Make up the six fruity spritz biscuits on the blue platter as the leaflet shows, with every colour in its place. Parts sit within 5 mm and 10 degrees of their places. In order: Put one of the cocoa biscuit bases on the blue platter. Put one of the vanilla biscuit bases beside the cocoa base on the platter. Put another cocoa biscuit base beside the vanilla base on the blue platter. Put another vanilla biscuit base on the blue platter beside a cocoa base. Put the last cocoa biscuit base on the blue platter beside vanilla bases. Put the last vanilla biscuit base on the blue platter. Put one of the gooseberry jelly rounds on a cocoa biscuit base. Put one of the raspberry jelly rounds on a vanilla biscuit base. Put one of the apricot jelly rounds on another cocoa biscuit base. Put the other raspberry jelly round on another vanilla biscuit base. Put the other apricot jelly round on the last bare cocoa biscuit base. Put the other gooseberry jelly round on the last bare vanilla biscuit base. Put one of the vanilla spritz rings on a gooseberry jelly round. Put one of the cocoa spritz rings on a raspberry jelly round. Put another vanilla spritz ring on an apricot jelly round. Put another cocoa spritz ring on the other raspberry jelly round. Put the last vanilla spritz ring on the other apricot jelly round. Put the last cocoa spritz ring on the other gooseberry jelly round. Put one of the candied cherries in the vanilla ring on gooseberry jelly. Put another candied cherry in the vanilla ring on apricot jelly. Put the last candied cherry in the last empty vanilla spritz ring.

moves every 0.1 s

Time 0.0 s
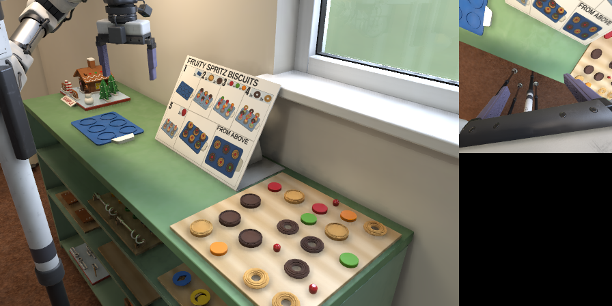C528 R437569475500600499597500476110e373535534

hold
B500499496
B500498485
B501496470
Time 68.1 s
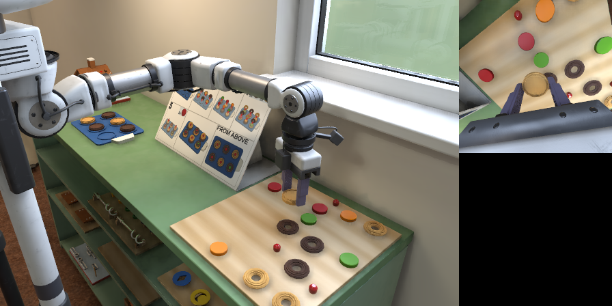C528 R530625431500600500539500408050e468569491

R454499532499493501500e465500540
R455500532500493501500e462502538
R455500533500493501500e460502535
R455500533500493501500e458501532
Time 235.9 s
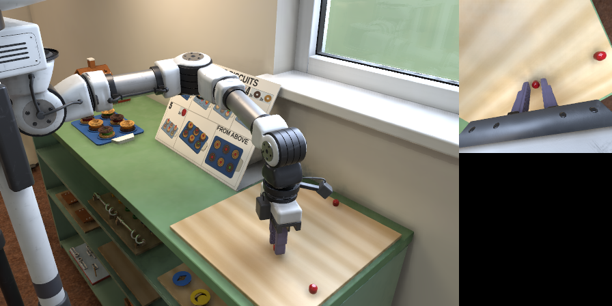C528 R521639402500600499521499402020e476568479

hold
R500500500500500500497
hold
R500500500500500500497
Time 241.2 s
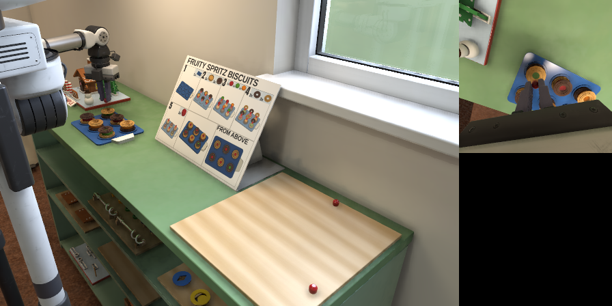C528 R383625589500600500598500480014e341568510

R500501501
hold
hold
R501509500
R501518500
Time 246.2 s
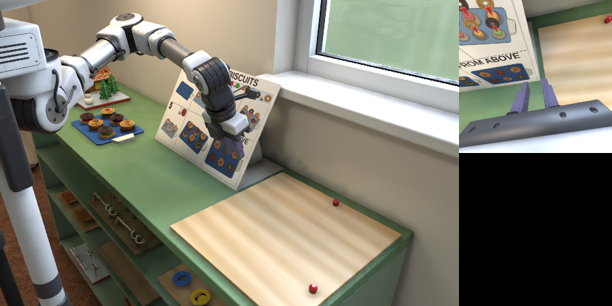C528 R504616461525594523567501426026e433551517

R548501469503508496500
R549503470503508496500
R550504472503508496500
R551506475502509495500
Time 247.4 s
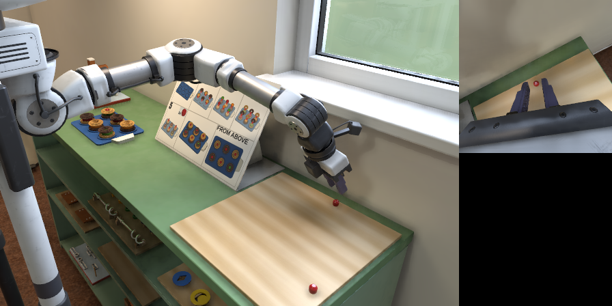C528 R563628442545587521542501409026e470562488

R504501504
hold
hold
R499511501e500510502
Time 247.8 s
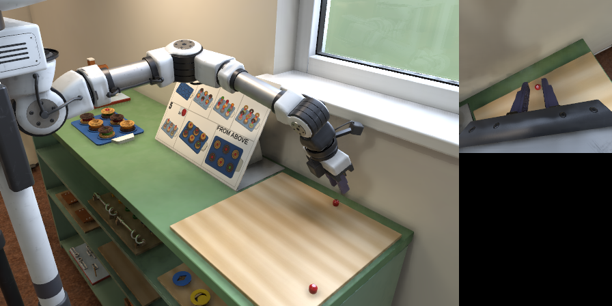C528 R564628443545587521542500409026e470562488

R499521501
R499523500
R500517500
R499511500
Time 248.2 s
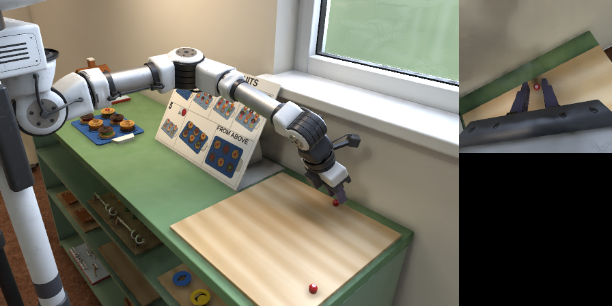C528 R564636443545587521542500409026e470568488

R500507500
hold
R500501500
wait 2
R500500500500500500497
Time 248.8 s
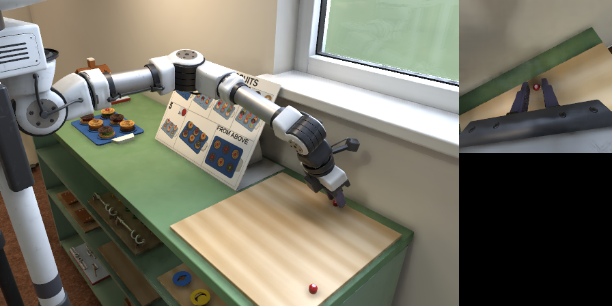C528 R564638443546587521542500409026e470569488

hold
hold
R500500500500500500497
hold
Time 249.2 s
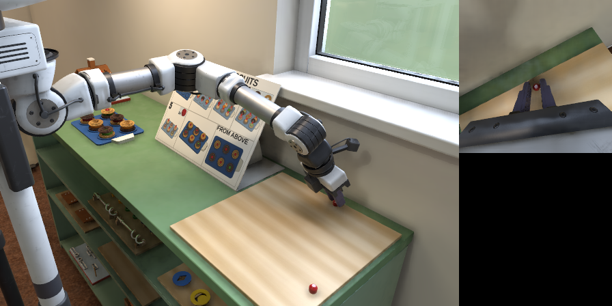C528 R564638443546586521542500409019e470569488

R500500500500500500497
hold
R500500500500500500497
hold
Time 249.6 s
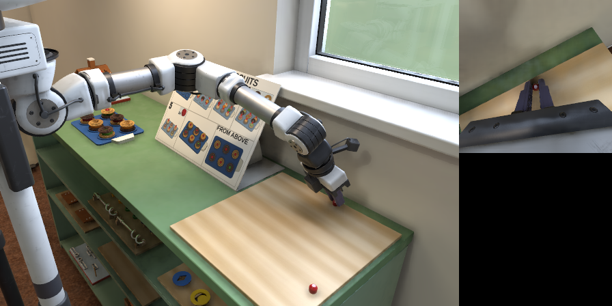C528 R564638443546586521542500409014e470569488

R500500500500500500497
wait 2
R499495499
R498487497
R490477493499499501500
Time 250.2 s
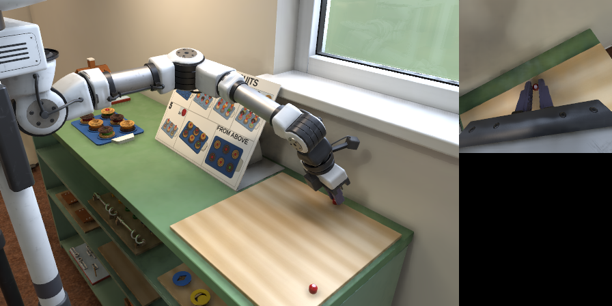C528 R563636443546587521542500409014e470567488

R478470487499498501500
R465469488499496502500
R455473496498494504500
R450478507497493505500
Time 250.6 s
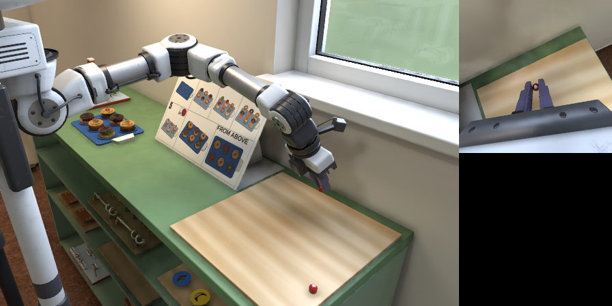C528 R549623439542588522546500411014e466558493

R449483515497493505500
R448487519497493505500
R449491523497492505500e467493528
R450494526497492505500e464495528
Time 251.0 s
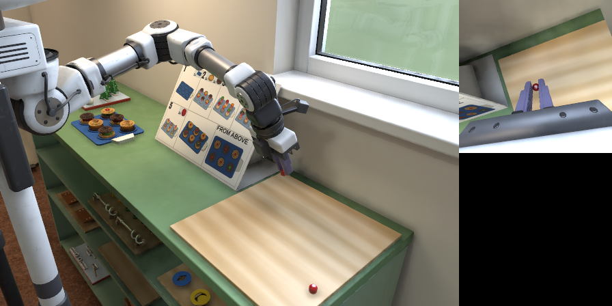C528 R528617446534592522555499417014e453553504

R451496528498493504500e461497528
R451497530498493504500e457496527
R452500532498493504500e454497525
R454501533498494503500e450498523
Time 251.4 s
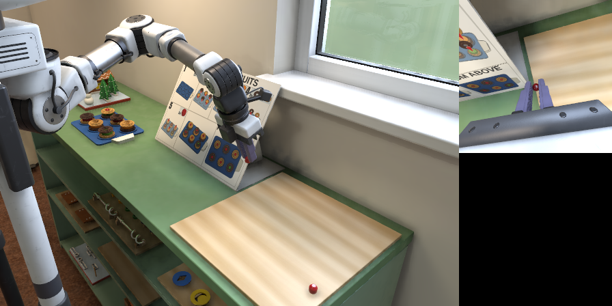C528 R507615459527594522563500423014e435551516

R455502535498494503500e446502522
R456503536498494503500
R457503537498494502500
R458503537498495502500
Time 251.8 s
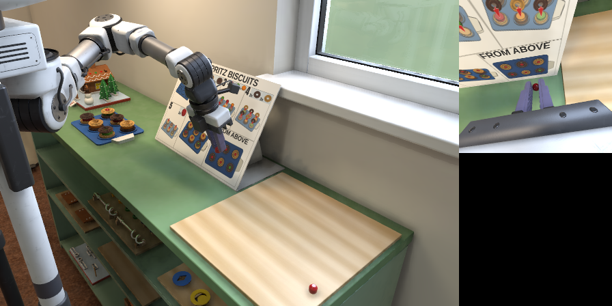C528 R488616475522595521570499428014e411552524

R458503538499495502500
R459504539500495501500
R461504540500496501500
R461503540500496501500e438509491
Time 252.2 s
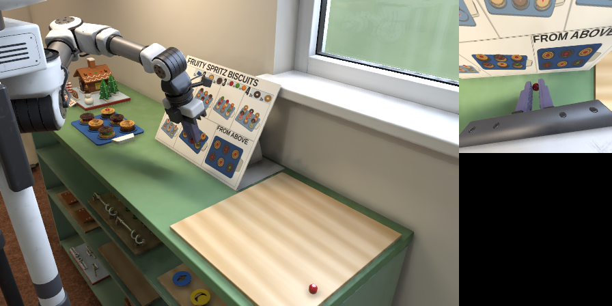C528 R471618491520596521574499433014e383554525

R460503540500496500500e438510485
R461503540501495500500e441509482
R461502540502495500500e444510479
R461502539502496499500e446509474
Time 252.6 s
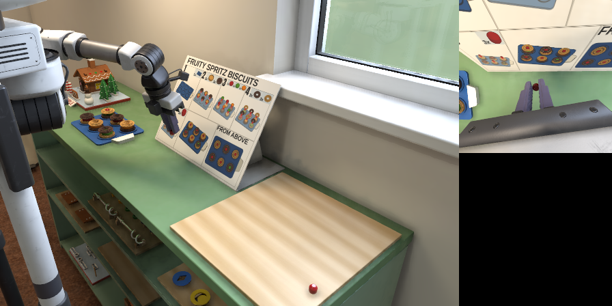C528 R454619509519595524579500438014e357559518

R461503539502496498500
R460502540503496498500
R461501541504496498500
R461501540505496498500
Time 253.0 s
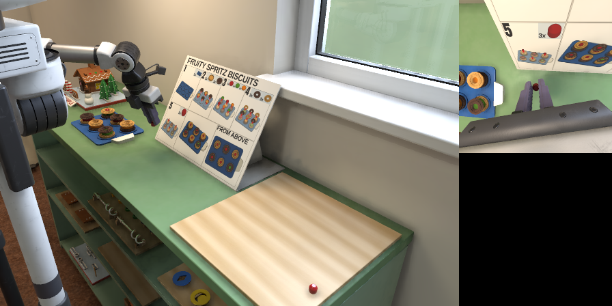C528 R438620526521594528582499443014e336563505

R461501540505496497500
R461501541506497497500e472515469
R462501542506497497500
R464503541506497497500
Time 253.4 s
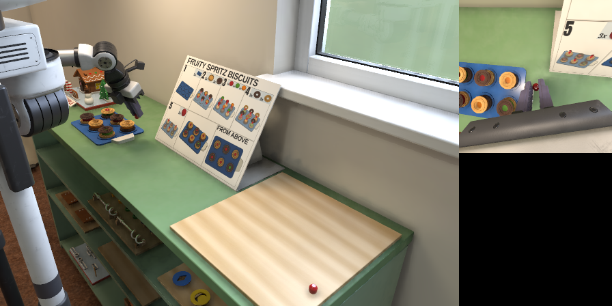C528 R421620544524590537585500447014e323568492

R467507539505497497500
R473509532504498498500
R483508522
R491505512
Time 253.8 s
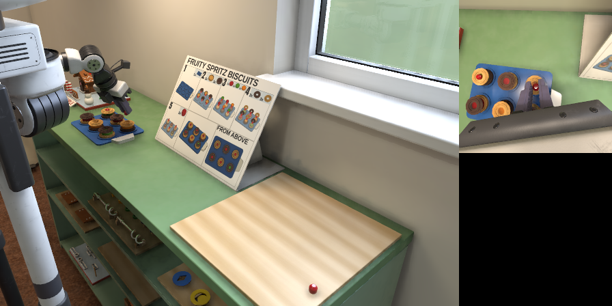C528 R410623558525587542586500449014e319572486

R497502505501500500500
hold
hold
R501509499
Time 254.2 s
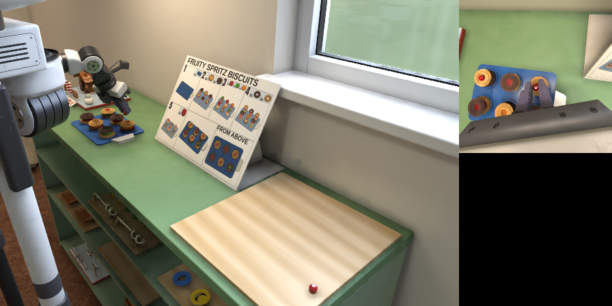C528 R409624559525587543586500449014e319573486

R501517499
R501518499
R500513500
R500509500
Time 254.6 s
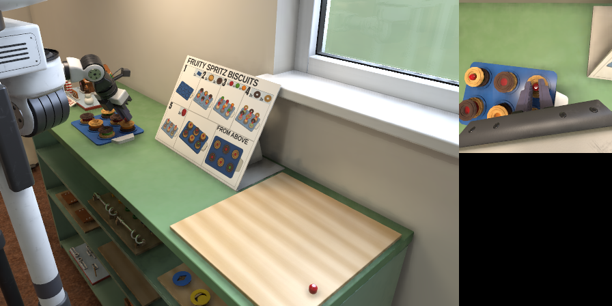C528 R410630559525587543586500449014e319576486

R500506500
hold
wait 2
R500500500500500500512
hold
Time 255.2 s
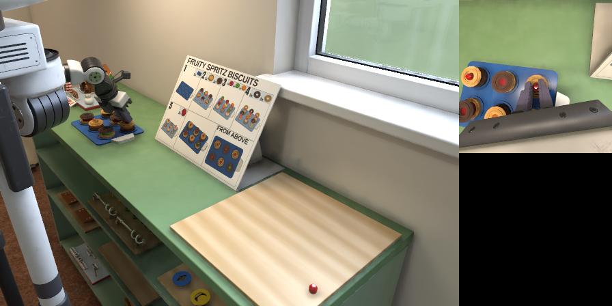C528 R410632559525587543586500449014e319577486

hold
hold
hold
hold
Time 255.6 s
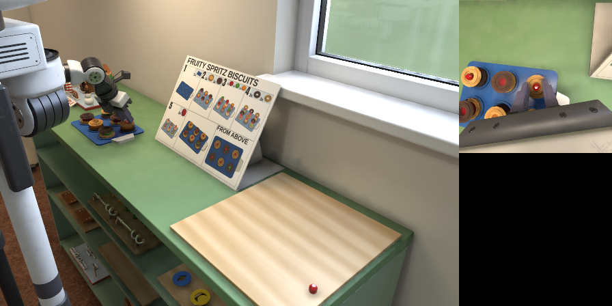C528 R410632559525587543586500449026e319577486

R500495500e499501499
R501487500
R506479497499500501500
R514473490498502501500
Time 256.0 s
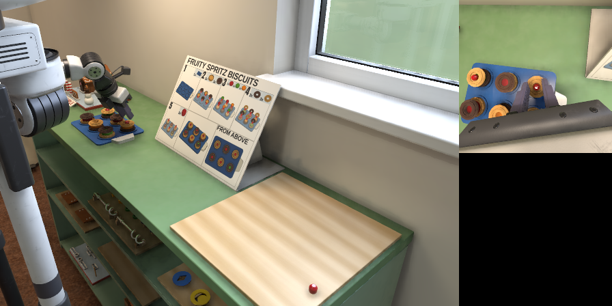C528 R410627558525587542586500449026e319575487

R524476480497504502500
R532484468495505503500
R536492460494506504500
R536496457494507504500e519489523
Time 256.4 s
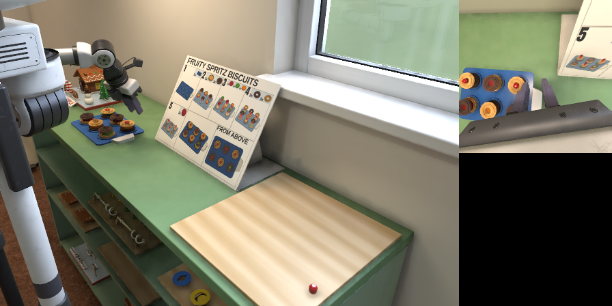C528 R423619546524591535582500443026e325566494

R535498456494507504500
R534499455494507504500
R534499455494507504500
R534500455495507504500
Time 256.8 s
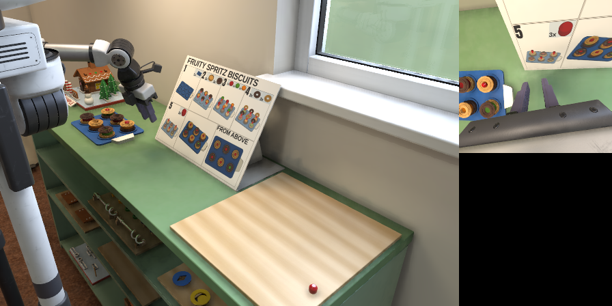C528 R437619526521595525576500435026e335562505

R534500455496506503500
R533500455496506503500
R533500455496507503500
R533500454496507504500
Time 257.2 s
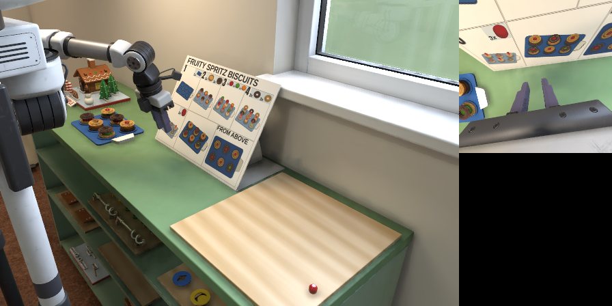C528 R451619507518597518569500428026e353557516

R533500454496507504500
R533500454497507503500
R532500454497507502500e560498516
R531500454497506502500
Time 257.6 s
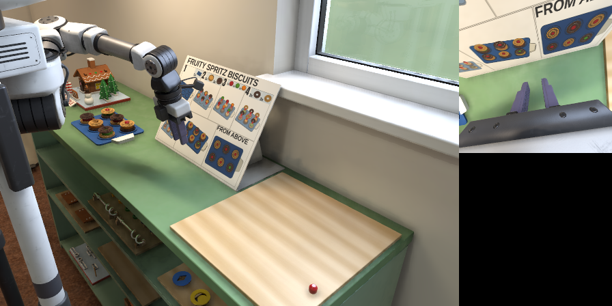C528 R465619487514598512561501421026e379554525

R531501454497506503500
R532500454498507503500
R531500453498507502500
R531500454498506502500
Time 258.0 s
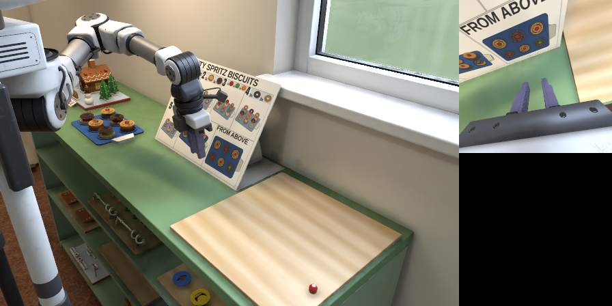C528 R478619467511599508553501415026e408552525

R530500454498506502500
R530500454498507502500
R531501454498507502500
R531501453498506502500
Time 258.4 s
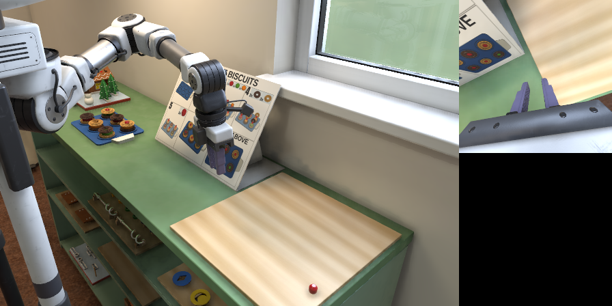C528 R491619447508600504545501411026e434551516

R530500453499506501500
R530500453499507501500
R530501454499507501500
R529502454499507502500
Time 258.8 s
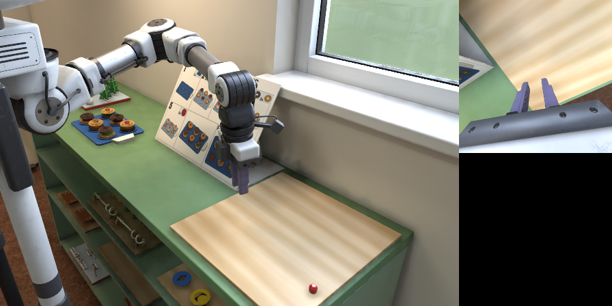C528 R504619426505600503536500407026e456553502

R529502453499507502500
R529502453499506501500
R529503454499507501500
R529505454499507501500
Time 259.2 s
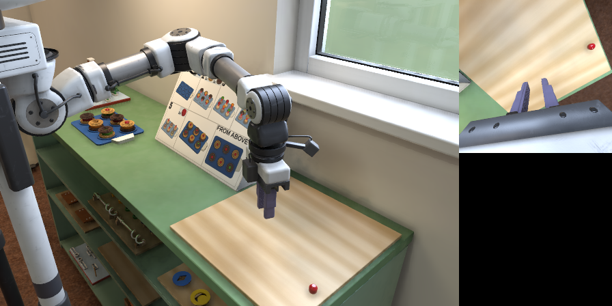C528 R516620406502600501527501404026e471555483

R529507454499507501500
R529508453499507500500
R527510455500506500500
R525513458500505500500
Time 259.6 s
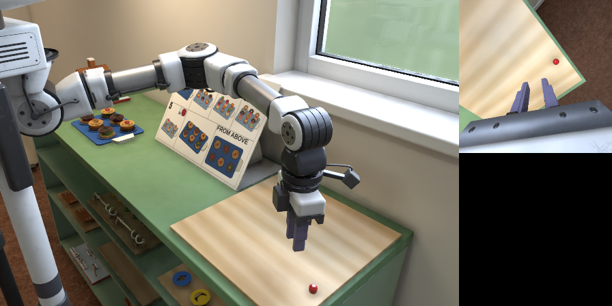C528 R528624386500600500517500401026e481560462

R519513465500504500500
R513511477
R507507488
hold
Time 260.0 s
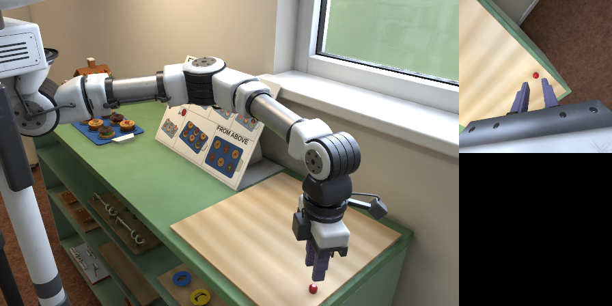C528 R534629374499600501514501401026e485564449

hold
hold
R500500500
R500502500
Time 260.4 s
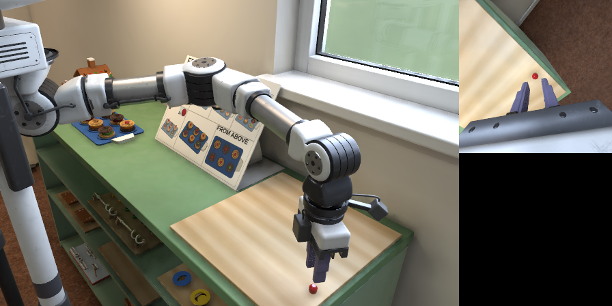C528 R534629374500600500514500401026e485564449

R501511501499501500500
R501519501
R501521501
R500517500
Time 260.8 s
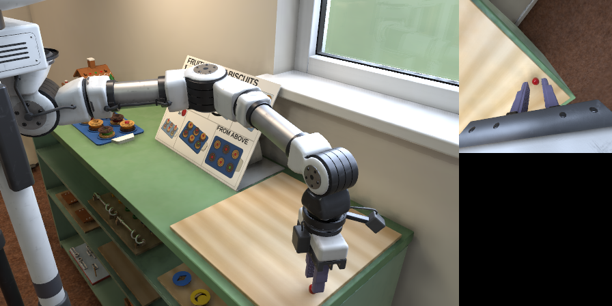C528 R534636375500600500513500401026e485567449

R500511500
R500507500
hold
R500501500
